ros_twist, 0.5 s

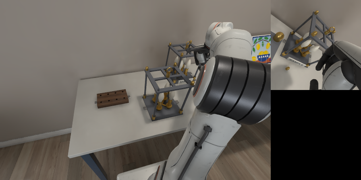R 565 -420 1074, -5 -27 -96, 95 -32 4, 16, tips 24 40 154, 24 93 157, 9 62 105, -14 57 94, -30 56 85. Base. Head -14 43. Camera 22 134 1497, 71 -18 -68, -25 -97 0

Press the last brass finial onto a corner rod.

twist: {linear: {x: 0.069, y: -0.026, z: -0.115}, angular: {x: -0.18, y: 0.00, z: 0.95}}
gripper: {position: 0.016}
thumb: {thumb_x: 0.000, thumb_y: 0.000, thumb_z: 0.000}
index: {index_x: 0.000, index_y: 0.000, index_z: 0.000}
middle: {middle_x: 0.000, middle_y: 0.000, middle_z: 0.000}
ring: {ring_x: 0.000, ring_y: 0.000, ring_z: 0.000}
little: {little_x: 0.000, little_y: 0.000, little_z: 0.000}
cmd_vel: {linear: {x: 0.000, y: 0.000}, angular: {z: 0.000}}
head: {pan: 0.00, tilt: 0.00}
